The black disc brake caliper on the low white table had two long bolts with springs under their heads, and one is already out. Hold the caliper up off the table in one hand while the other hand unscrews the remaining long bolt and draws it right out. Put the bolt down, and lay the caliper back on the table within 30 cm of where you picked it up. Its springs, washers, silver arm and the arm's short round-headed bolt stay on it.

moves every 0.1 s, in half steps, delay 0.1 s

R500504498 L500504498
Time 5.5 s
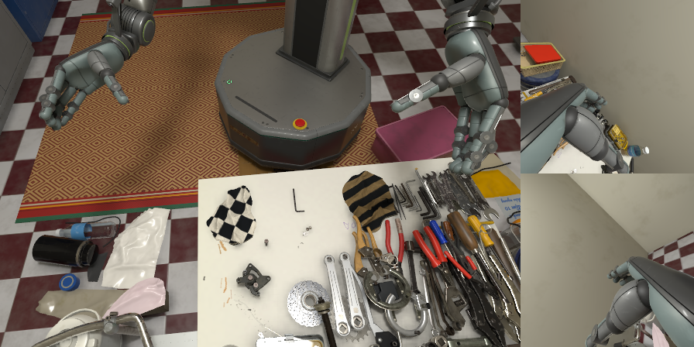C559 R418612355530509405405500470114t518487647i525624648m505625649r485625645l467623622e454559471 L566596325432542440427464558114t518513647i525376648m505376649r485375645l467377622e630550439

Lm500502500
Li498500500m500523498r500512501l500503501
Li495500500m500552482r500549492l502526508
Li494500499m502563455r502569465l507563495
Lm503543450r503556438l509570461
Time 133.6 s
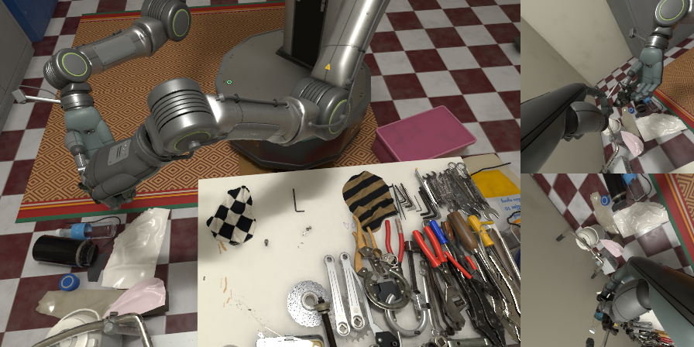C559 R410645333538499408489599495002t518545647i525565649m505563649r485561644l467562630e435634457 L443630320490600499599510510000t539407612i534369644m506452576r488455570l474455565e530623362

L550506565
L532506575
L515504581i500500499
L493502580
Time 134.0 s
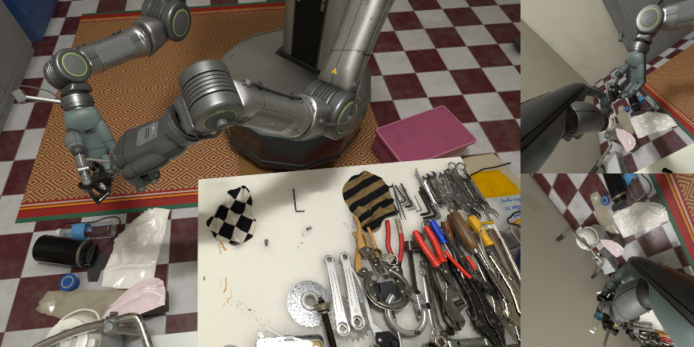C559 R410645333538499408489599495001t518545647i525565649m505563649r485561644l467562630e435634457 L450631330490600498599510510000t539407612i534369645m506452576r488455570l474455565e536630368

L476500575
L457498563
L445496549i500501500
L435494532
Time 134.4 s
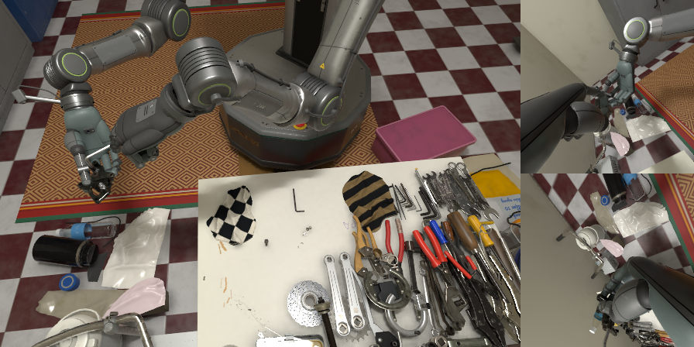C559 R410645333538499408489599495001t518545647i525565649m505563649r485561644l467562630e435634457 L445631342491600499599509510000t539407612i534370644m506452576r488455570l474455565e527634379

L433494517i500501501
Rt501535484r501494498 L434494499i500501501
L439494486i500499500
L445496476i500497499
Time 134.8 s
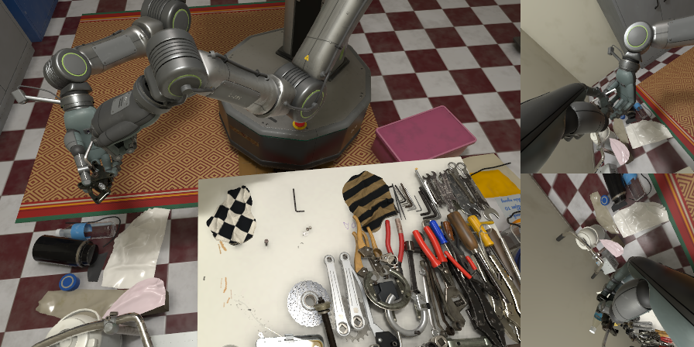C559 R410645333538499408489599495001t518545647i525565649m505563649r485561645l467562630e435634457 L436630344492600499599508510000t539407612i534372645m506452576r488455570l474455565e520632382

L450496469
L455496462i500497499
L461498459
L474498466
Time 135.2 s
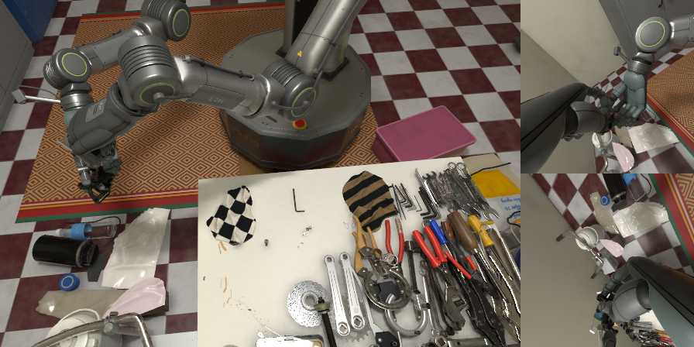C559 R410645333538499408489599495002t518544648i525565649m505563649r485560645l467562630e435634456 L428630339492600499599508510000t539407612i534369644m506452576r488455570l474455565e515627378

L487500480
Li500499500
R502500500
hold
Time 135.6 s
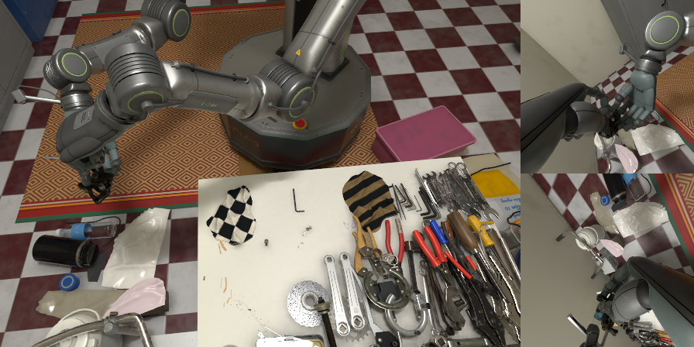C559 R410645333538500408489599495002t518544648i525565649m505563649r485560645l467562630e435634456 L425629336491600499599509510000t539407612i534368644m506452576r488455570l474455565e514624375

hold
Rr502494497 L505496505
L509488511
L510468513
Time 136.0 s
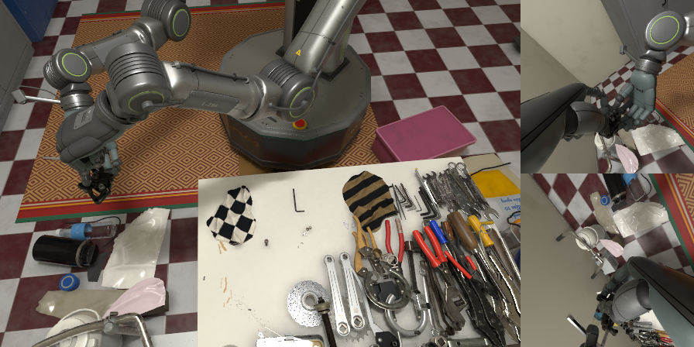C559 R410645333538499408489599495002t518544648i525565649m505563649r485561645l467562630e435634457 L425629336491600499599509510000t539407612i534368644m506452576r488455570l474455565e514624375

L513446510i500501500
L521420497
L528410488i500501500
L526428485
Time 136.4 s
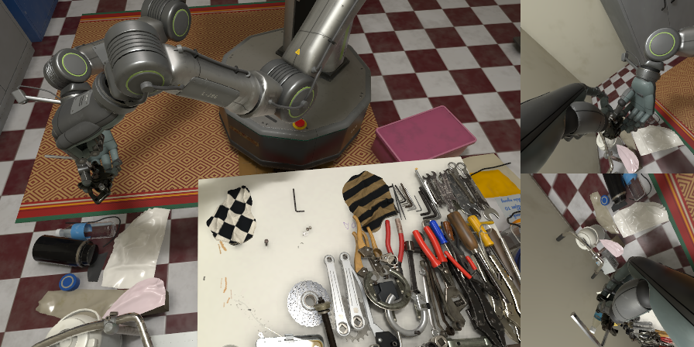C559 R410645333538499408489599495002t518544648i525565649m505563649r486561645l467562630e435634457 L428618336491600499599509510000t539407612i534369644m506452576r488455570l474455565e513621371

hold
hold
hold
hold
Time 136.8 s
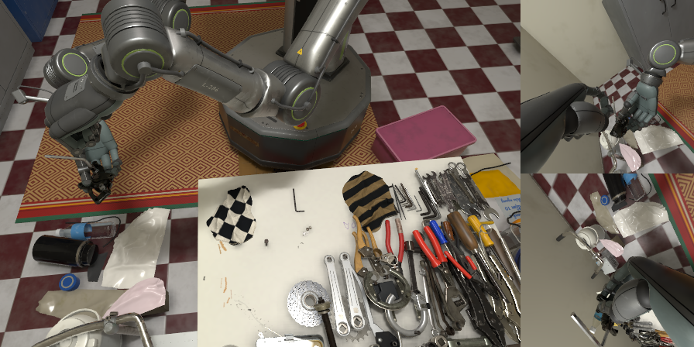C559 R410645333538499408489599495002t518544648i525565649m505563649r486561645l467562630e435634457 L430613335491600499599509510000t539407612i534369644m506452576r488455570l474455565e514618368

hold
L502500500
Lt499508509i499501501m500502505
Lt496533528i497503502m500502525r500500501l500500501
Lt489566537i495506504m500470562r500499504l500500502
Lt485582525i495505503m501431564l501499504
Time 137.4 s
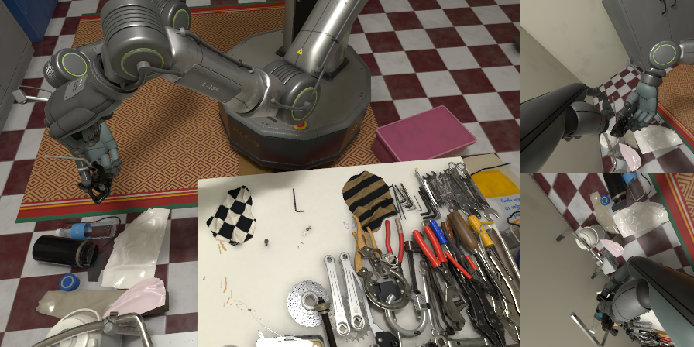C559 R410645333538499408489599495002t518544648i525565649m505563649r486561645l467562630e435634457 L430613335491600499599509510000t537428633i532371646m506455595r488455571l474455565e514618368

Lt484568506m501434539r500498506l501500503
Lt489541496m501459508
Lt494519496m501480500r500498504l500500502
hold
